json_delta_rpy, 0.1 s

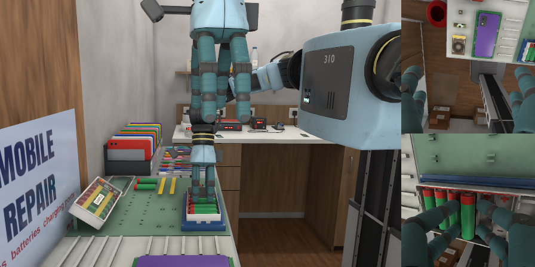R 375 -72 42, 4 33 -94, -7 -94 -34, 20, tips 19 -18 131, 19 18 131, -19 18 131, -19 -18 131. L 402 250 314, 0 0 -100, 0 -100 0, 112, tips 19 66 131, 19 -66 131, -19 -66 131, -19 66 131. Base. Camera 467 617 351, -12 -97 -20, -99 12 1

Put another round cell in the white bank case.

{"right": {"position": {"x": 0.0, "y": 0.4, "z": 1.5}, "rotation": {"roll": -1.6, "pitch": 0.0, "yaw": 0.0}, "grip": 0.10}}
